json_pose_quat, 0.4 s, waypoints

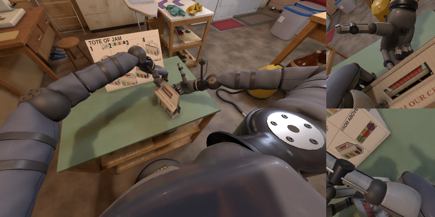R 462 -255 115, 22 96 -19, 71 -29 -65, 9, tips 123 19 42, 21 45 123, 6 40 64, -10 37 59, -21 38 55. L 508 -222 120, -1 5 -100, -14 99 5, 6, tips 15 -41 121, 21 -62 125, 5 -63 125, -12 -64 121, -27 -60 109. Base. Head -28 57. Camera 112 -32 561, 48 -25 -84, -46 -89 0
{"right": {"position": [0.462, -0.255, 0.115], "rotation": [0.546, -0.734, -0.239, -0.325], "gripper": 0.009, "thumb": [0.123, 0.019, 0.042], "index": [0.021, 0.045, 0.123], "middle": [0.006, 0.040, 0.064], "ring": [-0.010, 0.037, 0.059], "little": [-0.021, 0.038, 0.055]}, "left": {"position": [0.508, -0.222, 0.120], "rotation": [0.001, 0.071, -0.997, -0.024], "gripper": 0.006, "thumb": [0.015, -0.041, 0.121], "index": [0.021, -0.062, 0.125], "middle": [0.005, -0.063, 0.125], "ring": [-0.012, -0.064, 0.121], "little": [-0.027, -0.060, 0.109]}, "base": [0.000, 0.000, 0.000], "head": [-0.480, 0.996]}

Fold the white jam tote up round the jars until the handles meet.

{"right": {"position": [0.463, -0.255, 0.115], "thumb": [0.123, 0.018, 0.042], "middle": [0.006, 0.040, 0.065], "little": [-0.020, 0.038, 0.055]}, "left": {"position": [0.507, -0.222, 0.117], "rotation": [0.002, 0.071, -0.997, -0.025], "gripper": 0.068, "thumb": [0.016, -0.002, 0.123], "index": [0.020, -0.091, 0.124], "middle": [0.004, -0.087, 0.124], "ring": [-0.012, -0.085, 0.122], "little": [-0.029, -0.082, 0.110]}}
